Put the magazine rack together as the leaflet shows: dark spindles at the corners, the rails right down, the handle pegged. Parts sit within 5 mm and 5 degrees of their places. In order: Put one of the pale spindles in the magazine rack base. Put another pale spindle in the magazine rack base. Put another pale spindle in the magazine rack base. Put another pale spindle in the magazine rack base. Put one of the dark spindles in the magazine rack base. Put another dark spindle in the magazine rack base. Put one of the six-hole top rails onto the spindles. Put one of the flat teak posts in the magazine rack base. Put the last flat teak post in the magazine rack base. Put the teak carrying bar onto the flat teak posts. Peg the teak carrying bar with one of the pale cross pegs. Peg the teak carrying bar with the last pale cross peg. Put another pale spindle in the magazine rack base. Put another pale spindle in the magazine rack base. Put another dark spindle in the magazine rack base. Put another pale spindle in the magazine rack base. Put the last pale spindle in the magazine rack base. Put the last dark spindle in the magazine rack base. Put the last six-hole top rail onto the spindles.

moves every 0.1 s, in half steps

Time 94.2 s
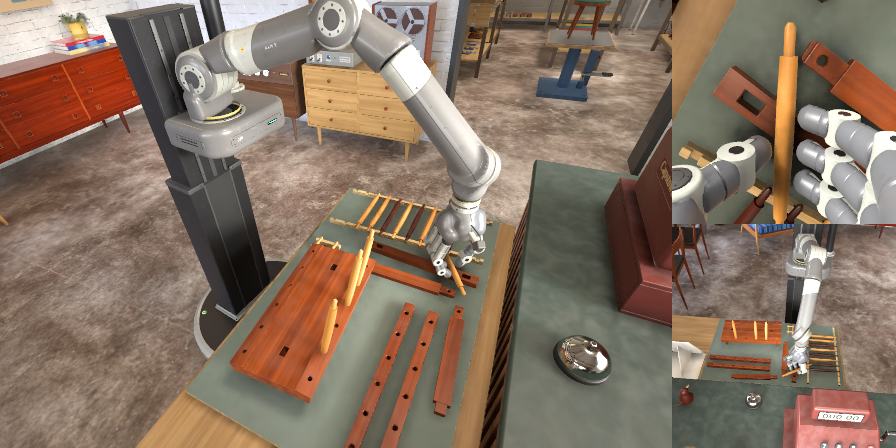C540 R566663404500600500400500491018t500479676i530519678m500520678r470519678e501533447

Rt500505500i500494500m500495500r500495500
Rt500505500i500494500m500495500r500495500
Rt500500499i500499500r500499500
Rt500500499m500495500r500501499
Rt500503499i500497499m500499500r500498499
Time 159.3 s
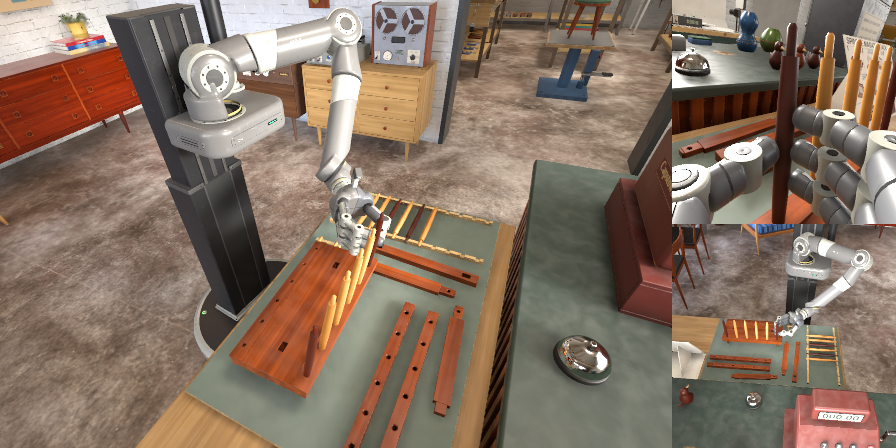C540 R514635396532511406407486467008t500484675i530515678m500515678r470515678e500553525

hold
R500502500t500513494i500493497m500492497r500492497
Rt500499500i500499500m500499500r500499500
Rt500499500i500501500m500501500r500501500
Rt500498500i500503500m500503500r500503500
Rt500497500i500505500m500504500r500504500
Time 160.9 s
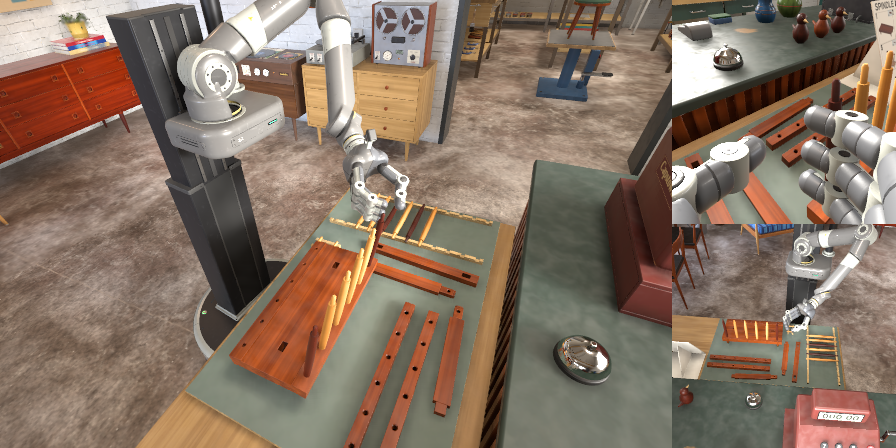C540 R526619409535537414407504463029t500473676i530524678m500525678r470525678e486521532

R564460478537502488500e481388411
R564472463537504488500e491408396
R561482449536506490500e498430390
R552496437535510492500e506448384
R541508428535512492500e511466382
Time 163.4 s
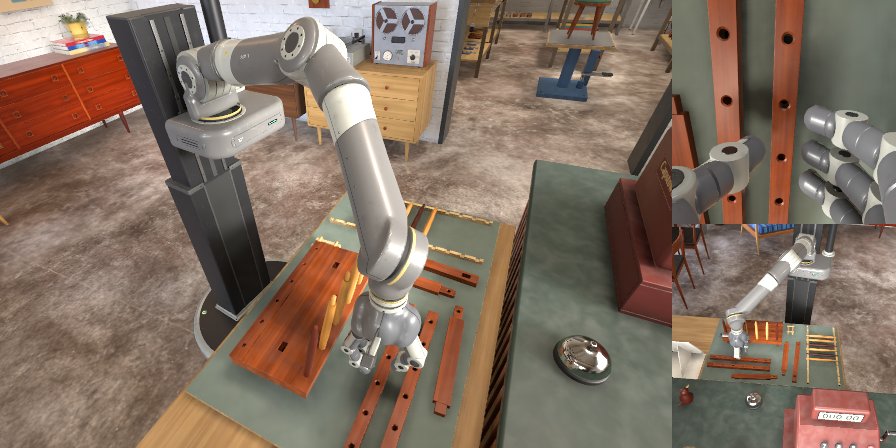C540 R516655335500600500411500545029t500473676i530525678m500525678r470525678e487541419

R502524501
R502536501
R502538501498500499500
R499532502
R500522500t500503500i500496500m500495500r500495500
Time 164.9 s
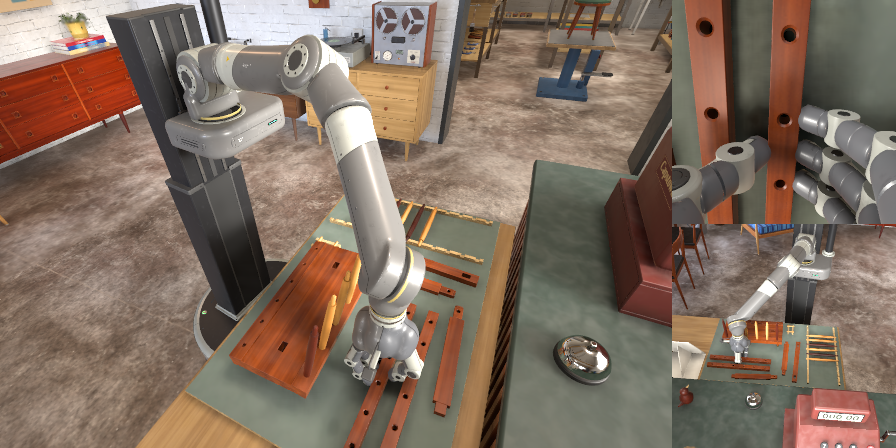C540 R516666336500600500411500545019t500477675i530519678m500519678r470518678e488548417

R500498500
R500488500
R500472500
R499446502
R500424504499502502500
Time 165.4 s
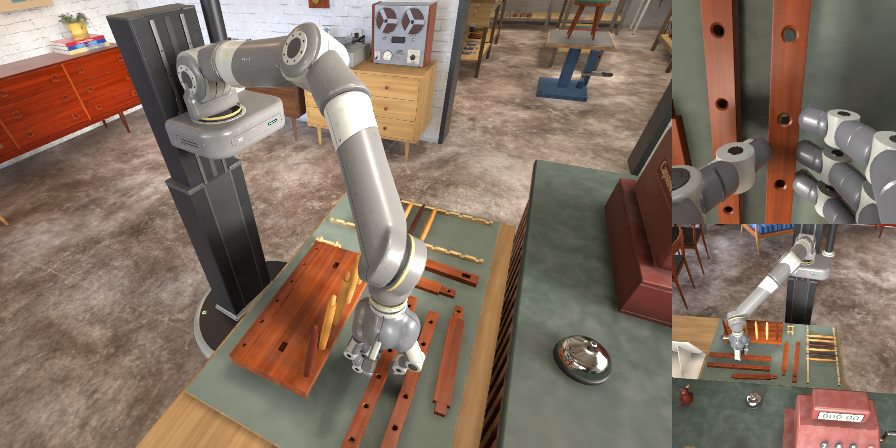C540 R516657336500600499411500545019t500477675i530519678m500519678r470518678e488543419

R504410506500504506500
R509404505501504509500
R513402499504504512500
R516402491506502513500
R508406497508498514500
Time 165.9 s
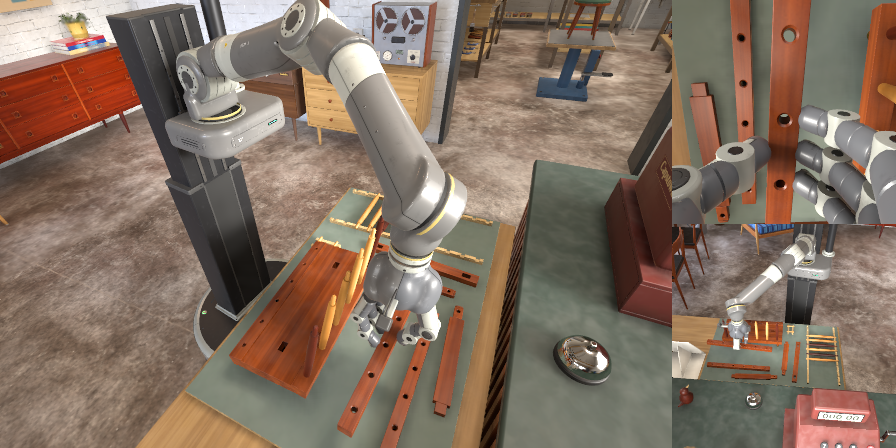C540 R519631336491600502412491547019t500477675i530519678m500519678r470518678e488534422

R496406511508496512500
R484408526510494508500
R474412539509494505500
R466422549507496505500
R462430558
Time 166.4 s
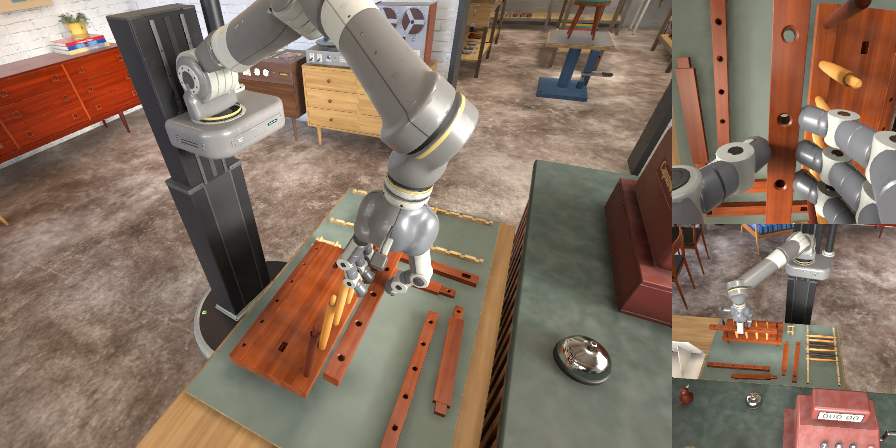C540 R512607346485599507411484543019t500477675i530519678m500519678r470518678e486520429

R462444560
R464462555
R475486537
R484504519
R493508508
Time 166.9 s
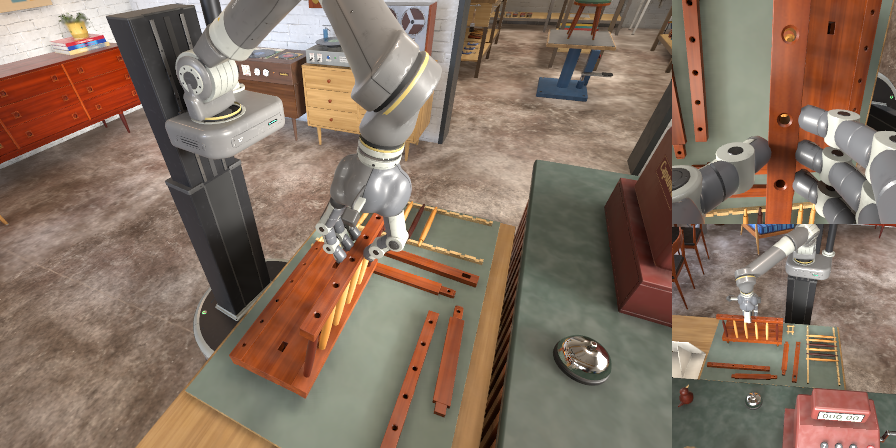C540 R505602356485599507411483543019t500477675i530519678m500519678r470518678e484506441

hold
hold
hold
R498506499501500503500
R497514501502498505500
R497518501
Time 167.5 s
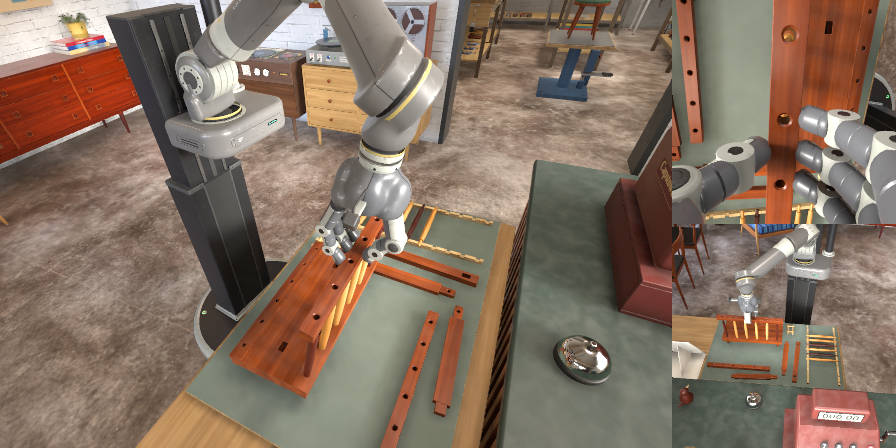C540 R505603357483598508411481542019t500477675i530519678m500519678r470518678e485508440

R497520501
R495520502
R495518502
R497518501
R497516501
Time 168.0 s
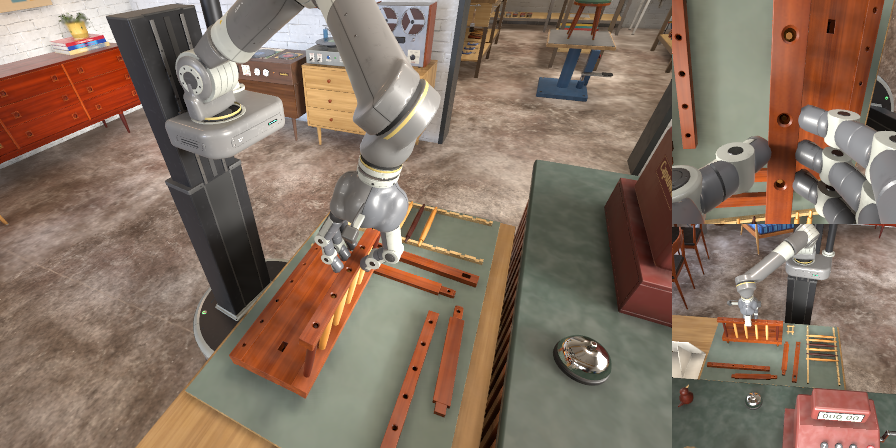C540 R504609357482598509411480541019t500477675i530519678m500519678r470518678e486510440

hold
R500502500
hold
hold
Rt500516494i500490497m500491497r500490497
R500502500t500506498i500497499m500497499r500497499
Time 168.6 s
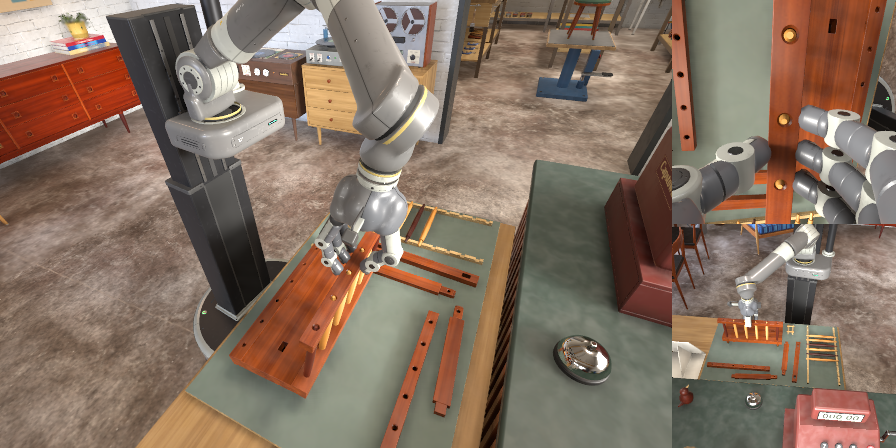C540 R504610357482598508411480542019t500477675i530519678m500519678r470519678e486510440

Rt500499500i500501500m500501500r500501500
Rt500498500i500502500m500502500r500502500
Rt500497500i500503500m500503500r500503500
R498500499t500496500i500504500m500504500r500504500
R500486500t500492500i500509500m500508500r500509500
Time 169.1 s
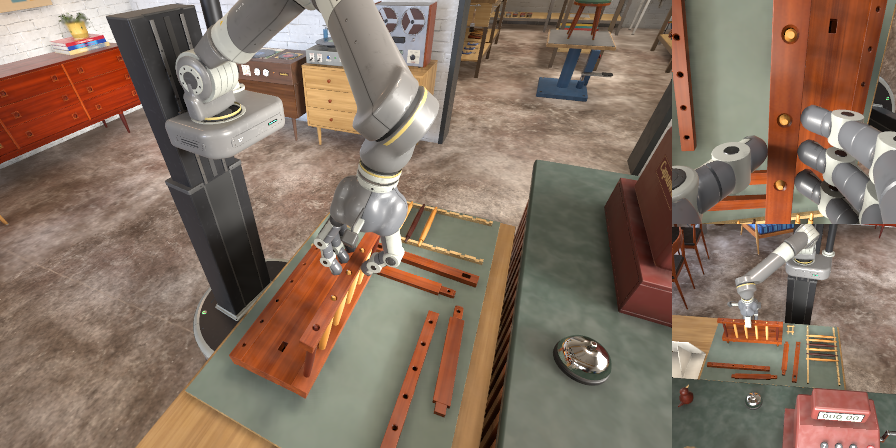C540 R503610357482598509411480541026t500474676i530523678m500522678r470522678e486510440

R505470498t500494500i500507500
R514460497500494500500t500497500
R520460497500486500500
R527466498503476499500
R530474499503466497500
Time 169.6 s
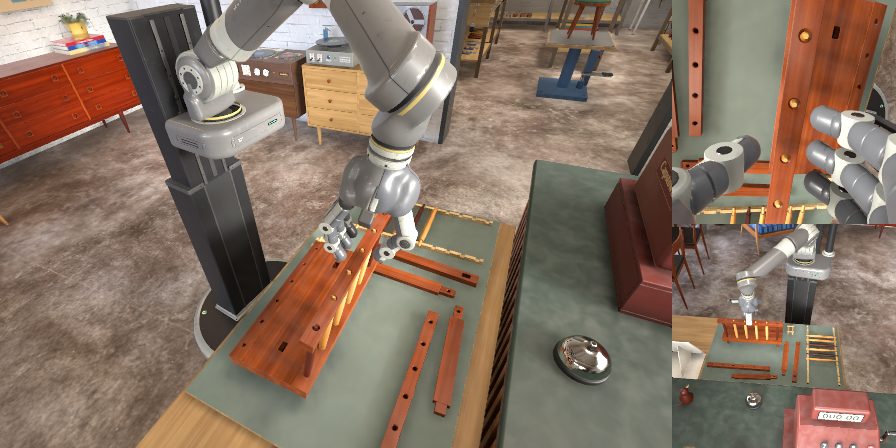C540 R508601356482598507407480531038t500468676i530529678m500529678r470530678e484508440

R530482499503464497500
R528488500503462499500
R530492501503462499500
R530492499503464497500t500504500i500495500m500496500r500495500
R530494499505464498500t500510500i500494500m500495500r500494500
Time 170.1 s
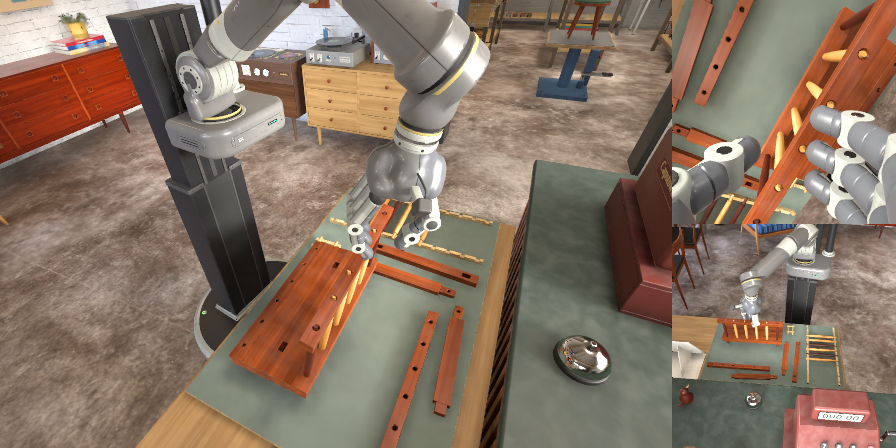C540 R516597356482598503402482496037t500469676i530529678m500528678r470529678e484508439

R530498499503462497500t500506500i500494500m500495500r500494500
R532502500503462497500t500504500i500494500m500495500r500494500
R532502502503464499500t500503500m500495500r500495500
R532504500503464499500i500498499m500499499r500498499
R532508500503462497500i500498500m500498500r500498500
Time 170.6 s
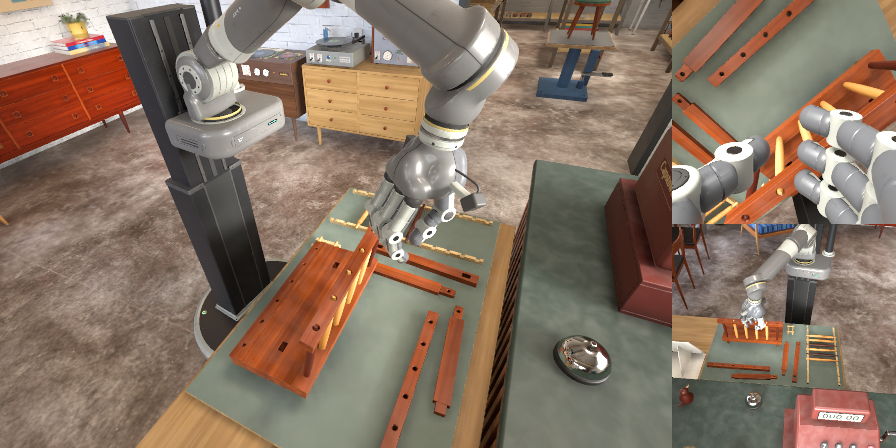C540 R525597356482598500410484460022t500477676i530521678m500521678r470521678e484510437

R530510499503464497500t500502499i500497499r500498499
R530514501503464497500t500501500i500499500r500499500
R530518501505462498500t500503500i500499500m500499500r500499500
R529518498503462497500t500499500i500501500r500501500
R526520499503464497500t500500501r500500501
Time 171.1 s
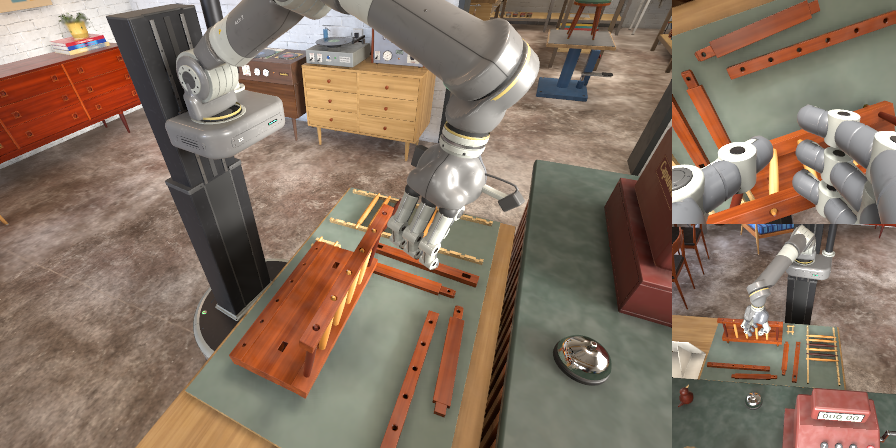C540 R534602356485599498430488429018t500479675i530519678m500520678r470519678e485514434

R527522502503464497500r500500501
R525526501503464499500r500499500
R525528501503462499500r500500499
R523530501503462497500
R522530498503464497500
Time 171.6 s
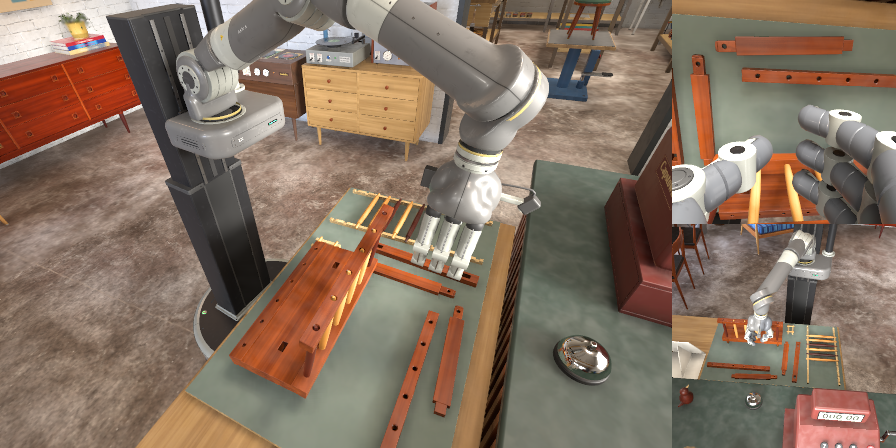C540 R541609356487599496460492409019t500478676i530520678m500520678r470519678e487519431

R520532499503464499500
R519534501503464499500
R521534502503462497500
R519536501503462497500
R516536498503464497500
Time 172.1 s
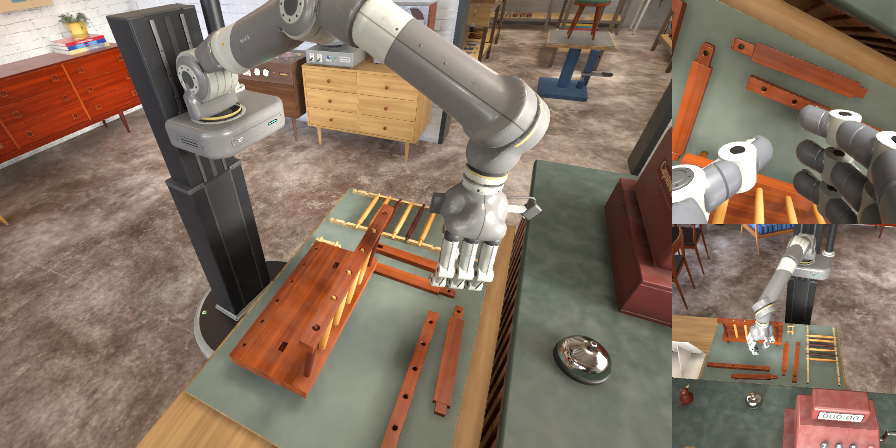C540 R547619356490599496495495400019t500478676i530520678m500520678r470520678e488525428

R515536499503464497500
R514538501503462499500
R515536499503462499500
R515536499503464497500
R513538501503464497500
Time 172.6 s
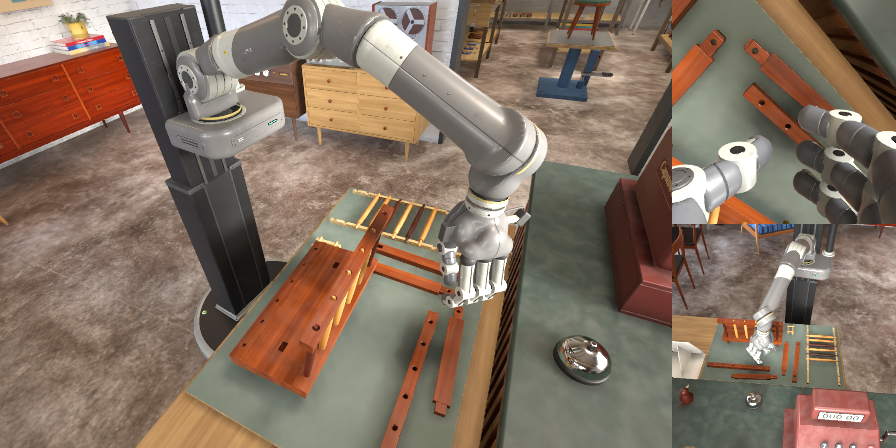C540 R551629356493600496531498405019t500478676i530520678m500520678r470520678e489531425

R511536500501462496500
R511534500501464496500
R511534500503464499500
R509534499503462499500
R509532499503462497500
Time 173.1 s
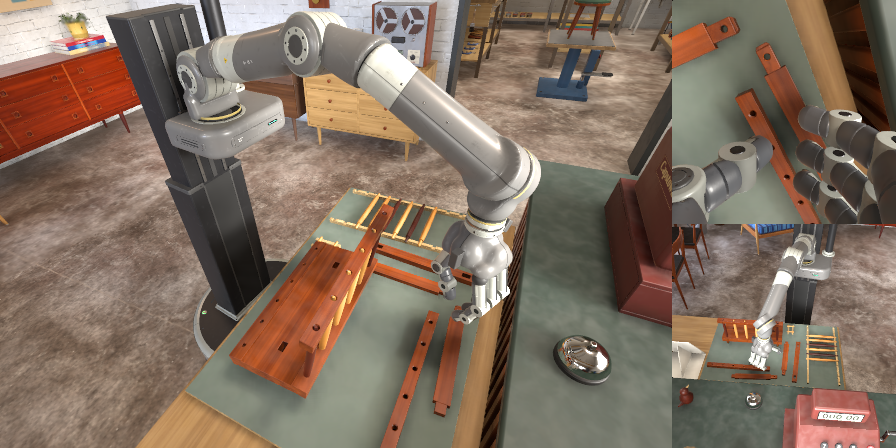C540 R554639356496600497563500423019t500478676i530520678m500520678r470520678e489538422

R509530499503464497500
R506532500503464497500
R508532501503464497500
R507532498503464499500
R507532498503468499500
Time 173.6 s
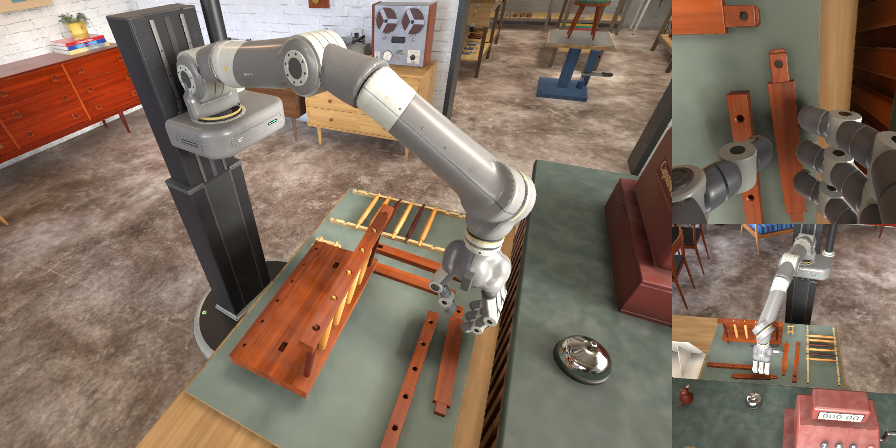C540 R557648356499600499587501450019t500478676i530520678m500520678r470520678e488546419

R504530500501478498500
R502524501501486498500
R502512501
hold
hold
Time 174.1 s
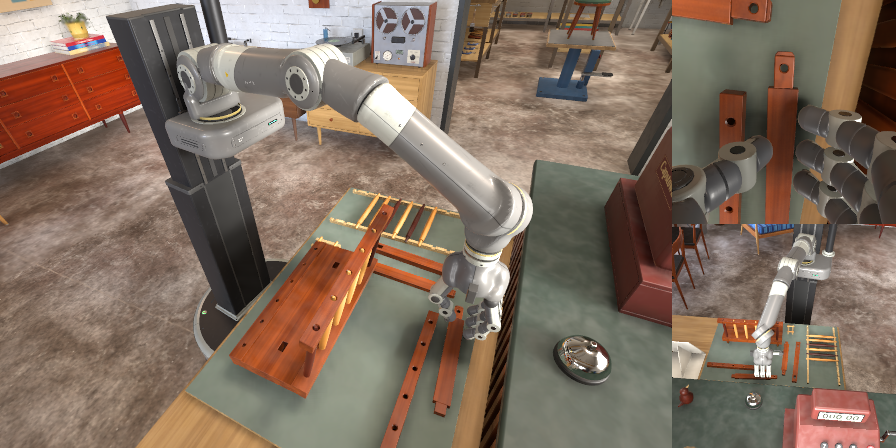C540 R557653356500600500592500461019t500478676i530520678m500520678r470520678e488550417

hold
R500512500
R500528500
R500540500
R500542500501498498500
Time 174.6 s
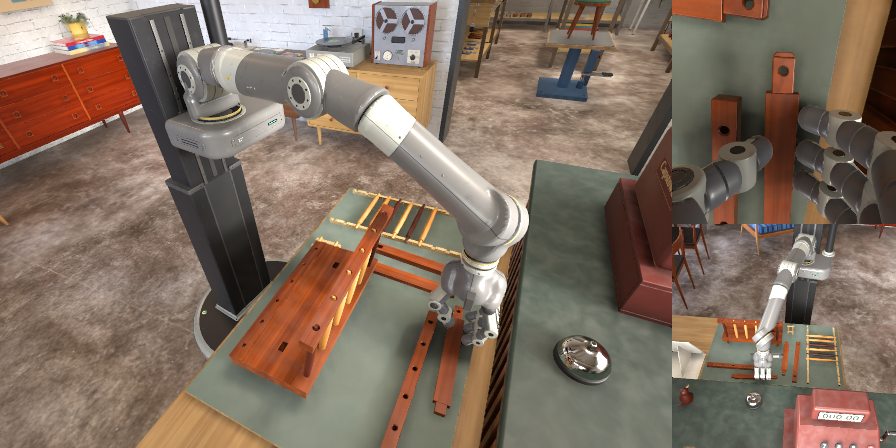C540 R557660356500600500592501461019t500478676i530520678m500520678r470520678e488554417

R500536500
R500524500t500505499i500496500m500496500r500497500
R500514500t500506499m500495500r500496500
R500506500t500506500i500495500m500495500
R500508500t500505500i500495500m500495500r500496500
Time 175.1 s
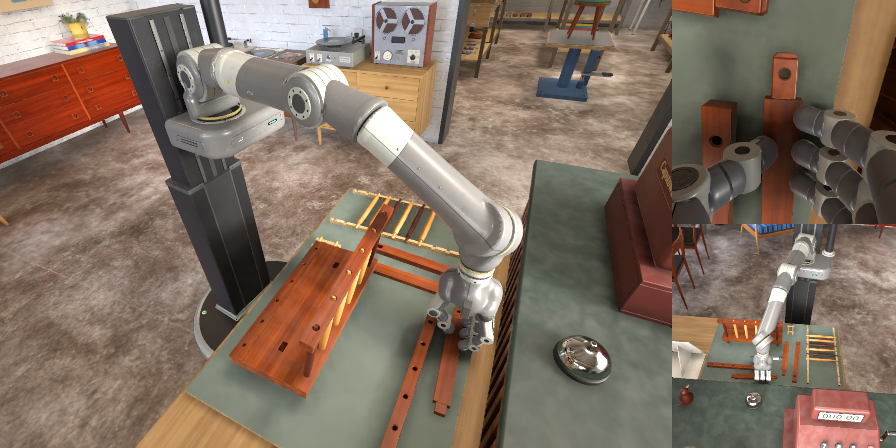C540 R557664356500600500592500462010t500483676i530515678m500516678r470516678e488559417

R500510500t500505500i500495500m500495500r500496500
Rt500500499i500499500m500494500r500496501
Rt500500499i500500499m500494499r500501500
Rt500505498i500497499m500497499r500499499
Rt500509497i500496499m500496498r500498499
Rt500513496i500495499m500495498r500496499
Rt500512496i500494498
R499510502r500496498
R499500502
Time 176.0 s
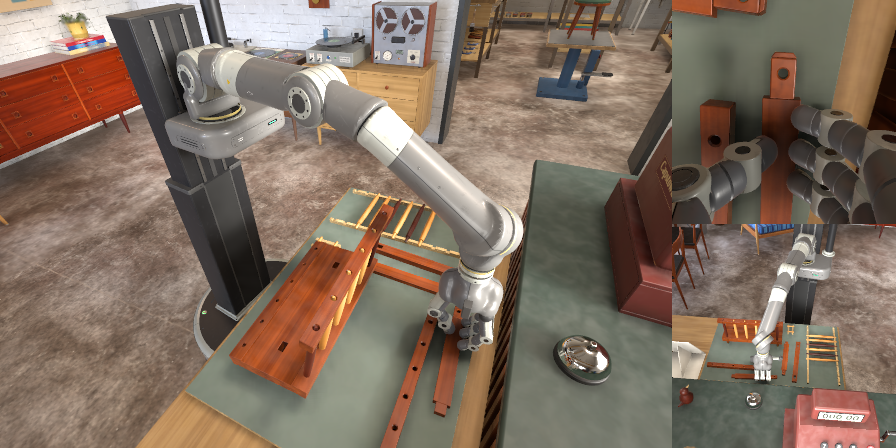C540 R558664356501600500592500461009t500482676i530514678m500514679r470514678e488559417

R497488501
R493470502501502498500
R484456507502504494500
R469462520501506496500
R452476531499508502500
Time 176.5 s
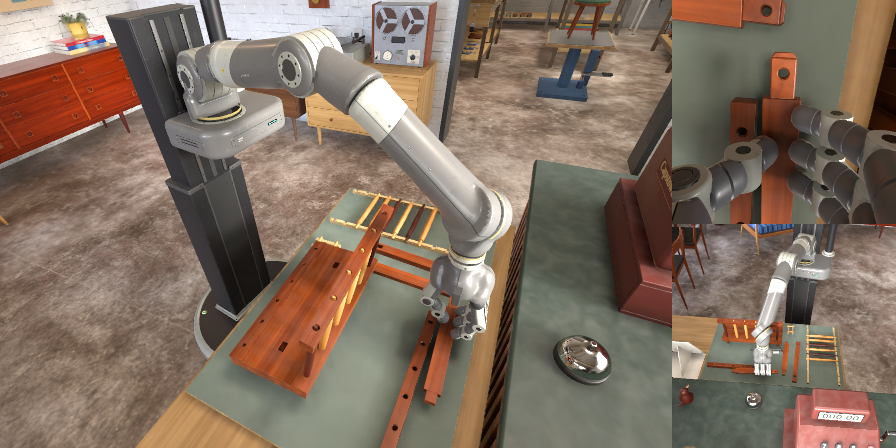C540 R552656359503600501591498458009t500483676i530514678m500514679r470515678e486544417

R454494529499508504500
R465508523499504504500
R482516512500502504500
R494516504i500494498
R500510500t500505497i500500498m500500498r500501499
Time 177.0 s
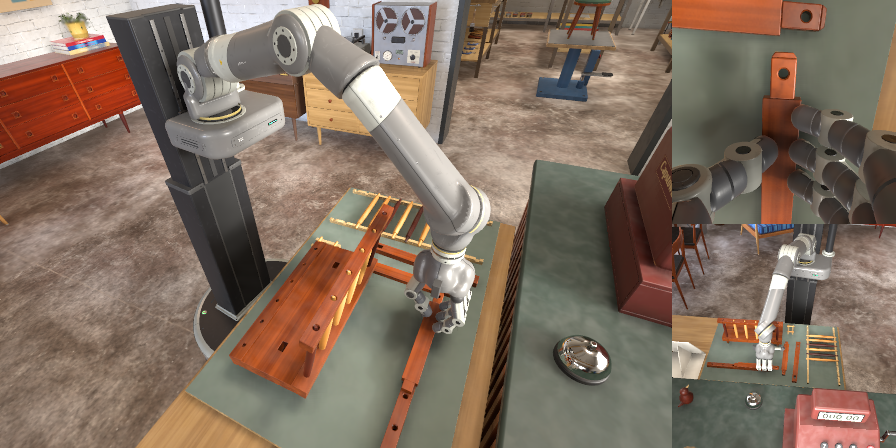C540 R546659363500600500589500455009t500483676i530514679m500514679r470515678e485535418

Rt500493499i500510499m500510499r500510500
Rt500484500i500516500m500516500r500513501
Rt500483501i500515501m500515501r500515501
Rm500509500
Ri500504500
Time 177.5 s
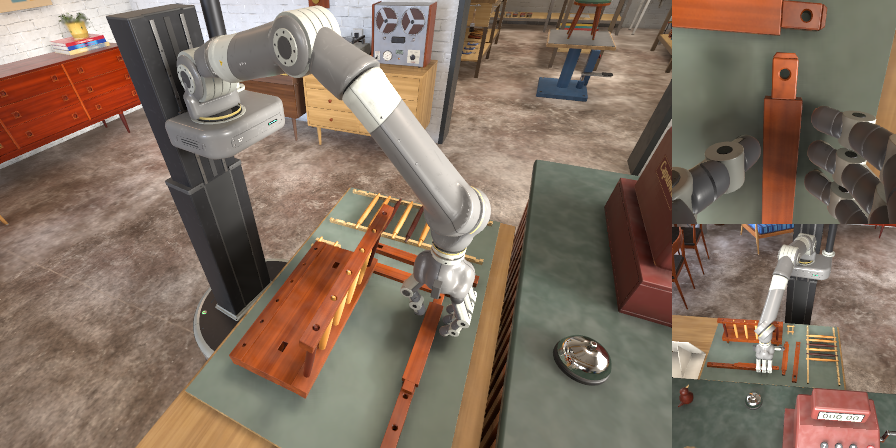C540 R546659363500600500589500455040t500468676i530531678m500530678r470531678e485535418

hold
Rm500501500
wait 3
R497500501
R497500503
hold
R497500501
